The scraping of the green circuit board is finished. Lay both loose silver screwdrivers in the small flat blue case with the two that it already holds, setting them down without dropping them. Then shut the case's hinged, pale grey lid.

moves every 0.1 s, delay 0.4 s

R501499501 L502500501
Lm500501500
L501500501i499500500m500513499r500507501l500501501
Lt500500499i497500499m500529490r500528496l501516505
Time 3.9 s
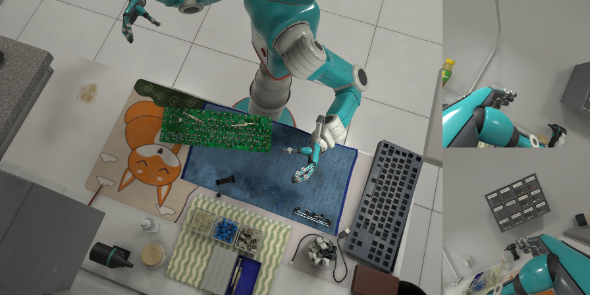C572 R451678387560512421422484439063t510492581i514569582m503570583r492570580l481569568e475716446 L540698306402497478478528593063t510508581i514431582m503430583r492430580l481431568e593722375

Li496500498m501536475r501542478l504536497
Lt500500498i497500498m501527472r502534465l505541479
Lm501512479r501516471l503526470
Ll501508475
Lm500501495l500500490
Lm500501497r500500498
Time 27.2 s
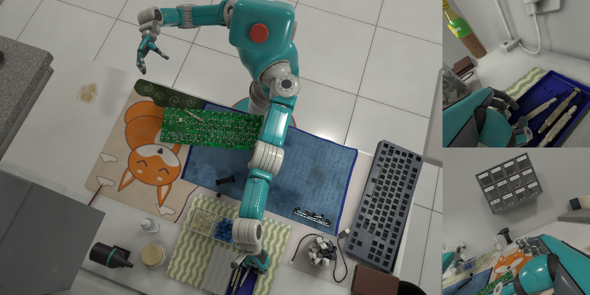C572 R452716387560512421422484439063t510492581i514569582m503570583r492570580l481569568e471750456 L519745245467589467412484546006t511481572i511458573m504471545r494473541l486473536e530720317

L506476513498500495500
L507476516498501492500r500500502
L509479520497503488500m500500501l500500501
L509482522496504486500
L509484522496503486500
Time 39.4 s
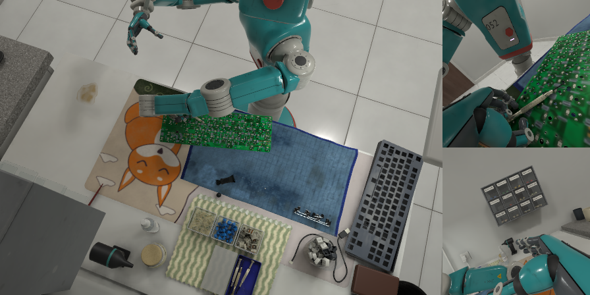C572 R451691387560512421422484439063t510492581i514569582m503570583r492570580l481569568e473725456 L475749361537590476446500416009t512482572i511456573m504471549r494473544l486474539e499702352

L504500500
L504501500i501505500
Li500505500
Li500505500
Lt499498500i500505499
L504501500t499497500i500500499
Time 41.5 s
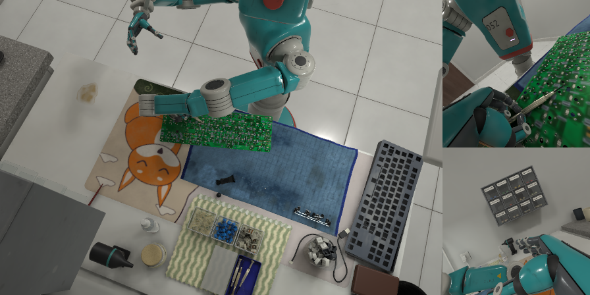C572 R451691387560512421422484439063t510492581i514569582m503570583r492570580l481569568e473725456 L475748361537590476446500416000t512477571i512465573m504471544r494473540l486474536e499701352

L498489466500513513500
L497493463500514514500
L498493461499515513500
L500492460499515512500
L502491459498516511500
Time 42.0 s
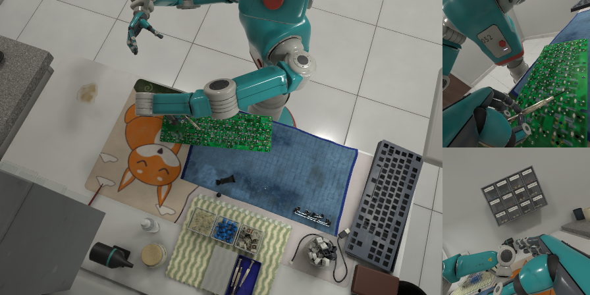C572 R451691387560512421422484439063t510492581i514569582m503570583r492570580l481569568e473725456 L473737351525593473438494422000t512477571i512465573m504471544r493473539l486473536e501693347

L503490458496517510500
L505489457496517509500
L506488458496517508500
L509486458495517507500t501496499i501503499m500500501
L512485457493518504500i501504498
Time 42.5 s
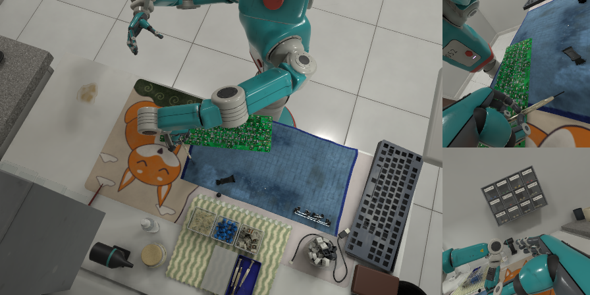C572 R451691387560512421422484439063t510492581i514569582m503570583r492570580l481569568e473725456 L471733328493594468420475445000t512477572i512465573m504471544r493473540l486473536e507688339

L515485457493518503500t501495498i501505498m499500500r500500499l500500499
L516484457493518502500i501506497m500500499
L519483458493518500500t501494497
L523483459492518497500m500500499r500499499e513501489
L526483460492517496500e515503488
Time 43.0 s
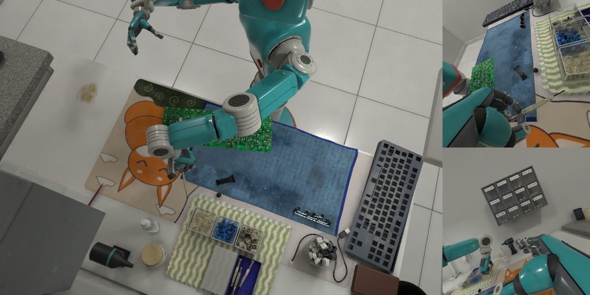C572 R451691387560512421422484439063t510492581i514569582m503570583r492570580l481569568e473725456 L474726304473590465411463475000t512477572i513465573m504471545r493473540l486473536e514684332

L528483461492517495500
L531483463493516493500
L534484466493515490500
L536485468494514488500e514503493
L538485469494514487500e515504492
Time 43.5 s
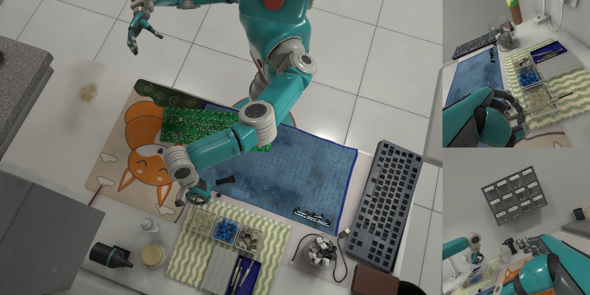C572 R451691387560512421422484439063t510492581i514569582m503570583r492570580l481569568e473725456 L484718284465587464407465506000t512476572i514465574m504471543r493472538l485473535e522683327

L540486472495513486500e516504493
L541487475497512485500e514503495
L543488478498510484500e514502496
L544489480498509484500t502494497i499506496m500499499l501499499e515503495
L539491484499508485500e513505497
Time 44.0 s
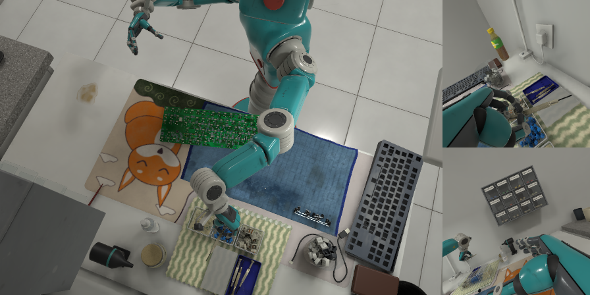C572 R451691387560512421422484439063t510492581i514569582m503570583r492570580l481569568e473725456 L502710265473589463407486534000t512476572i514465574m504471543r493472538l485473535e532683322

L531493488499506488500
L519495494499504493500t502495498i501505497
Lt500497499i501504498m500501501r500501500l500500501
Lr500501501l500501501
Lm500501502
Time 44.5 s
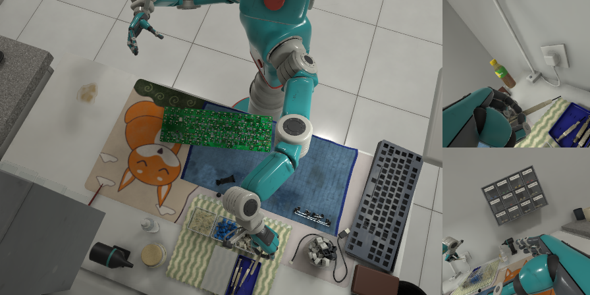C572 R451691386560512421422484439063t510492581i514569582m503570583r492570580l481569568e473725456 L523705253492593464414512550000t513477572i512465574m504470542r493472538l486473534e541684319

Ll500501501
hold
hold
L500499504
hold
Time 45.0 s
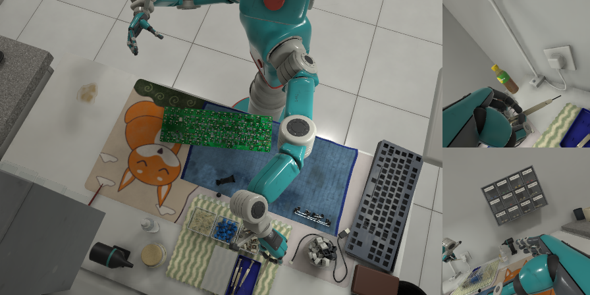C572 R451691386560512421422484439063t510492581i514569582m503570583r492570580l481569568e473725456 L526704252495593464416515552000t513477572i513465574m504471544r493473539l486473535e543684318

L501499504
hold
hold
hold
R501503501 L501502502
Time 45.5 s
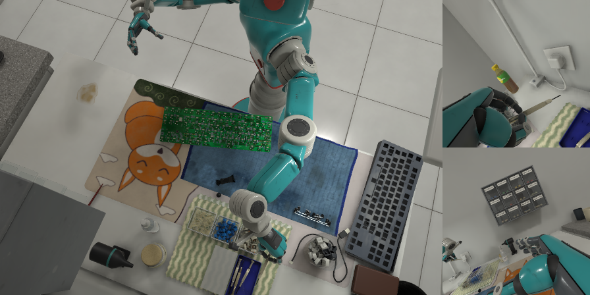C572 R451691386560512421422484439063t510492581i514569582m503570583r492570580l481569568e473725456 L526704252494593463416515552000t513477572i513465574m504471544r493473539l486474536e543684318

R500509501e498509498 L500509502500500499500e495512499
R500517501e497518498 L500517502e496522498
R500524501e498524499 L500524502e499527497
R501525501e499524500 L501524502e501526497
R501524502e499523500 L502523503e500526497
R501521502e497522499 L501520503e499525498
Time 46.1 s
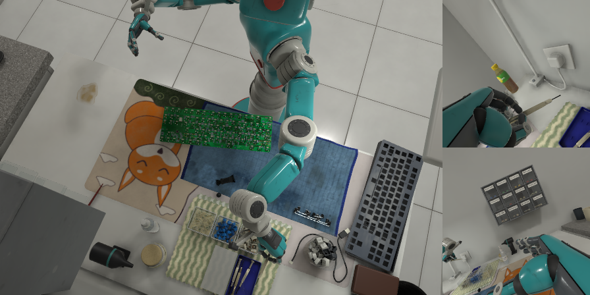C572 R451693386560512421422484439063t510492581i514569582m503570583r492570580l481569568e473726456 L526705252495593463416516552000t513477572i513465574m504471544r493473539l486474536e543686318

R501521501500500499500e497523498 L501521503e498525498
R501521501e497524498 L501521502e498526498
R501520502e497523499 L501520502e498527497
R501518502500500501500e496521499 L501517502e497525498
R502512502e495517498 L502512502e496522498
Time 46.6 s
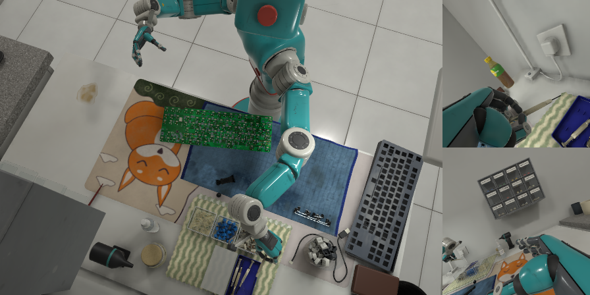C572 R451706386560512421422484439063t510492581i514569582m503570583r492570580l481569568e473739456 L526718252495593464416516552000t513477572i513465574m504471544r493473539l486474536e545700316

Re496509498 L502504503e496513499
hold
hold
hold
hold
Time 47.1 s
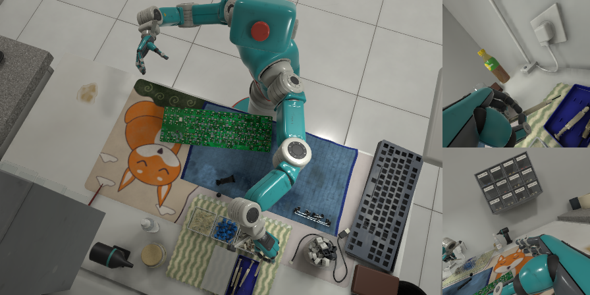C572 R451716386560512421422485439063t510492581i514569582m503570583r492570580l481569568e471750457 L526728252495593464416516552000t513477572i513465574m504471544r493473539l486474536e545714315

L500501500499499501500
L499507496497498506500
L497514491495496511500
L496518487494494514500
L495520486493494514500
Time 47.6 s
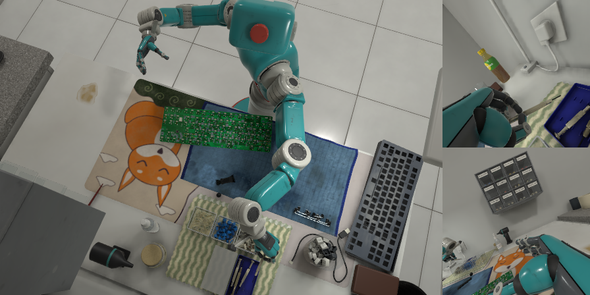C572 R451716386560512421422485439063t510492581i514569582m503570583r492570580l481569568e471750457 L526728253495593464416516552000t513477572i513465574m504471544r493473539l486474536e546714315

L496521489495495512500
L498521493499496509500
L499517497502498504500
L500512500504500500500
L500508502504500498500
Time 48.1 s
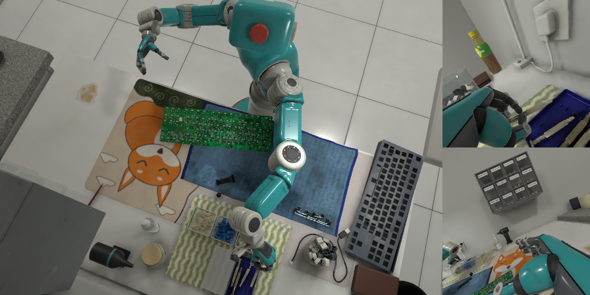C572 R451716386560512421422485439063t510492581i514569582m503570583r492570580l481569568e471750457 L523738245479586453410501543000t513477572i513465574m504471544r493473539l486474536e542717315

L501505503504500499500
L501502503
R501499501
L501499503500500499500
L501499503
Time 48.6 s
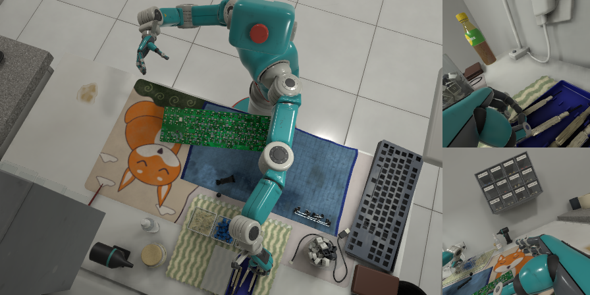C572 R451716386560512421422485439063t510492581i514569582m503570583r492570580l481569568e471750457 L523745244478588458409497541000t513477572i513465574m504471544r493473539l486474536e536719315

hold
hold
hold
Lt500498499i500502499
Lt501500500i500501500
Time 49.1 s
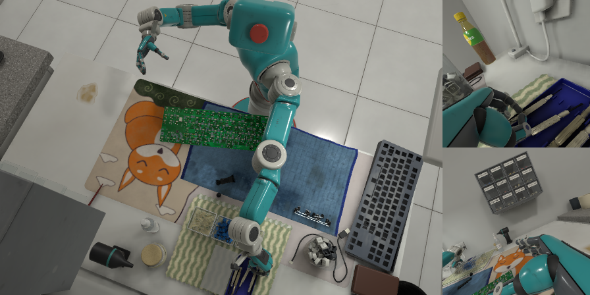C572 R451716386560512421422485439063t510492581i514569582m503570583r492570580l481569568e471750457 L523745243479589459409497541000t513477572i513465574m504471544r493473539l486474536e532719316

Lt500502500i500498500
Lt500505500i500495500
Lt499505500i499492500m500500501r500500501l500500501
Lt499502500m500500503
Lm500500503r500500502
Lt499499500i499499499m500500503r500500502l500500501
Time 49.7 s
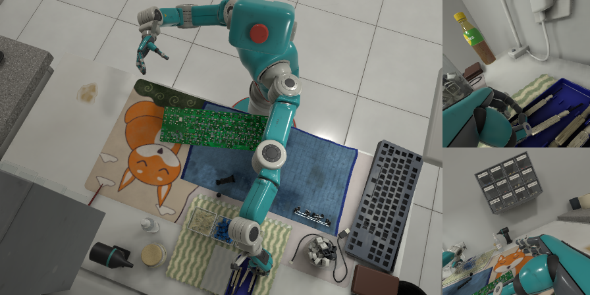C572 R451716386560512421422485439063t510492581i514569582m503570583r492570580l481569568e471750457 L523745243479589459409497541001t513479572i513464574m504471544r493473539l486474536e532719316

L501497504
L502492504498500501500
L503485507m500500501r500500501l501500501
L504477511497501502500
L504472514497502501500
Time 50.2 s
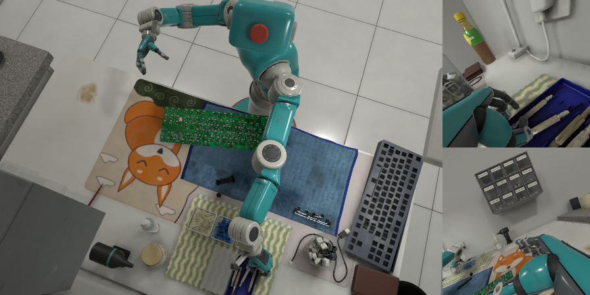C572 R451716386560512421422485439063t510492581i514569582m503570583r492570580l481569568e471750457 L523745243479589459409497541006t512481572i511457573m504472548r493473541l485474537e532719316

L504471515498503501500r500500501l500500501
L503477513
L502488508
Lr500501500
hold
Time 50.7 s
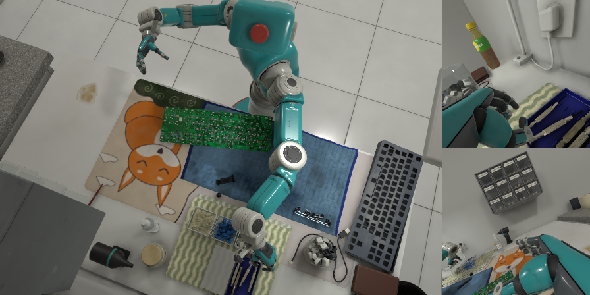C572 R452716386560512421422485439063t510492581i514569582m503570583r492570580l481569568e471750457 L524733248476586456410497543006t511481572i511457573m504472549r493473543l486474538e545716315

hold
L501499502499500500500
hold
Lt508496501i500496502m500499502r500500501
Lt523485499i498477505m499492521r500500511l500501504
Lt530473492i503458498m498464534r498483532l498495520
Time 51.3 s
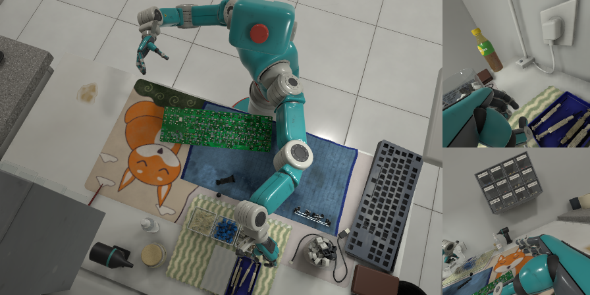C572 R451716386560512421422485439063t510492581i514569582m503570583r492570580l481569568e470750456 L524730249475586456410497544006t511481572i511457573m504472549r493474543l486474539e547715315

Lt524465482i505458491m499435520r496449531l492472529
Lt506463476m500435497r495435512l487451517
Lt495474482i505490493r497449493l488451499
Lt492487491i503496497m500492494l495475493
Lt497499501i499505505m500505504r500493494l500492494
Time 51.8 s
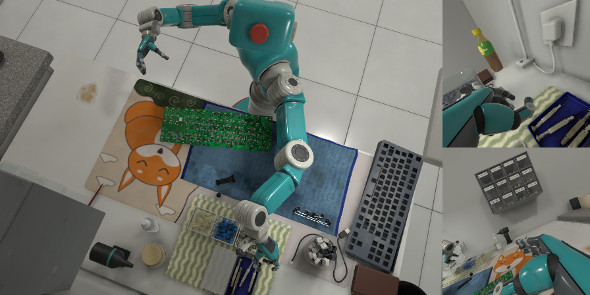C572 R451716386560512421422485439063t510492581i514569582m503570583r492570580l481569568e471750456 L524730249475586455410497544013t538463571i511426577m502454579r493469566l487473552e547715315

Lt498509506i494522515m499530513r501512507l501502501
Lt493518509i494545517m500557500r503546508l504525507
Lt485526506i497553509m501559479r504563487l510547495
Lt478530497i499536502m502539470r504550469l510545478
Lt484522496i500517498r502522468l513523471
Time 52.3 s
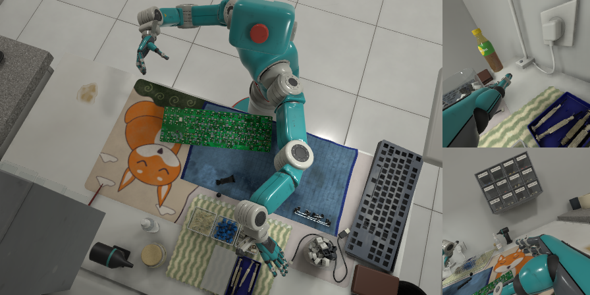C572 R451716386560512421422485439063t510492581i514569582m503570583r492570580l481569568e471750456 L524730249475586455410497544012t539435552i515415573m503411577r489410570l474424561e547715315

Ll506505483
Lt496503498m500501496l501501494
L500499502500501499500t498502499i501504499m500500496r500500498l500500498
L495498503501507496500
L491497504503513492500
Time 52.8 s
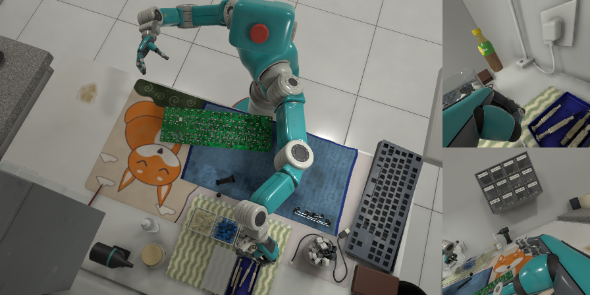C572 R451716386560512421422485439063t510492581i514569582m503570583r492570580l481569568e471750456 L524730249475586455410497544000t517468555i511464583m504471554r493474547l485474543e547715315

L489497505503516490500i500501500
L489497505503516489500
L489497505503516489500
L488496505503516489500
L488497506503516489500
